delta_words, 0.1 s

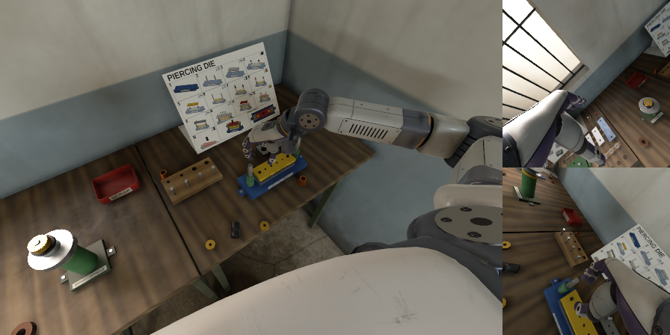R 28 500 409, -1 100 -1, -92 -1 39, 43, tips 15 18 124, 24 76 125, 6 76 125, -10 40 66, -21 39 60. L -595 133 -3, 0 100 0, 41 0 -91, 96, tips 15 12 123, 21 -106 124, 4 -106 125, -13 -107 122, -28 -104 102. Base. Head -24 53. Camera 1513, 0 80 60, 100 0 0

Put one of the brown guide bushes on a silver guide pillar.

R right 24 down 9 away 2 ccw 11t500500500i500500500m500501500r500500500l501500500 L right 0
